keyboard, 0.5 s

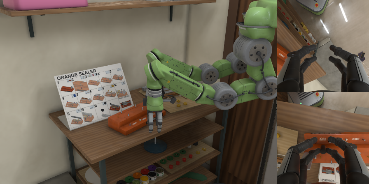R 86 600 1308, 1 100 1, -70 2 -72, 27, tips 18 -22 146, 18 22 147, -18 14 147, -18 -13 147. L 64 572 990, 0 100 0, 4 0 -100, 35, tips 18 25 147, 18 -25 147, -18 -25 147, -18 25 147. Base. Camera 716, 0 38 92, 100 1 0

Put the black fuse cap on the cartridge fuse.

R> a12 f9 s17 e1 x1
